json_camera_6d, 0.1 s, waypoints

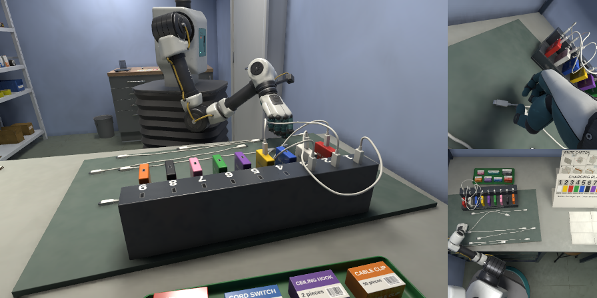R 178 -35 833, 2 92 38, 39 35 -85, 7, tips 17 31 107, 18 63 108, 7 43 74, -10 40 66, -22 39 60. Base. Camera 347, -2 -92 -39
{"arm": {"position": [0.178, -0.035, 0.833], "rotation": [0.921, -0.165, 0.352, 0.388, 0.345, -0.854], "gripper": 0.007, "thumb": [0.017, 0.031, 0.107], "index": [0.018, 0.063, 0.108], "middle": [0.007, 0.043, 0.074], "ring": [-0.010, 0.040, 0.066], "little": [-0.022, 0.039, 0.060]}, "base": [0.000, 0.000, 0.000]}

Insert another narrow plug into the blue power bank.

{"arm": {"position": [0.178, -0.035, 0.833], "rotation": [0.926, -0.159, 0.344, 0.378, 0.347, -0.858], "gripper": 0.008, "thumb": [0.017, 0.031, 0.107], "index": [0.018, 0.064, 0.108], "middle": [0.007, 0.043, 0.074], "ring": [-0.010, 0.041, 0.065], "little": [-0.021, 0.039, 0.060]}, "base": [0.000, 0.000, 0.000]}
